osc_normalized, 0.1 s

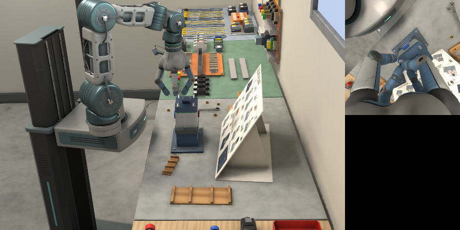R 311 82 1027, 0 0 -100, 96 27 0, 42, tips 0 -31 157, 9 0 151, 0 30 157, -9 0 151. Base. Camera 767 -1436 1713, -27 86 -44, 96 27 -5

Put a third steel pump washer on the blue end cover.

[-0.012, 0.114, 0.003, 0.003, 0.003, -0.030, 0.48, 0.000, 0.000, 0.000, 0.000, 0.000, 0.000, 0.000, 0.000, 0.000, 0.000, 0.000, 0.000, 0.000, 0.000, 0.000]
